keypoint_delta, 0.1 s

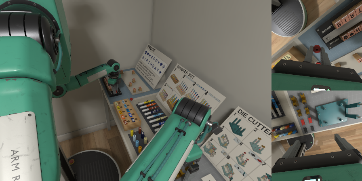R 137 474 264, 0 100 0, 34 0 -94, 110. L -144 674 916, 1 100 0, 40 0 92, 22. Base. Camera 740, 1 59 81, 100 -1 0

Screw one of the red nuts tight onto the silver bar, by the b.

R500500500500500499500500499 L497501524481501484517501521 B500500500
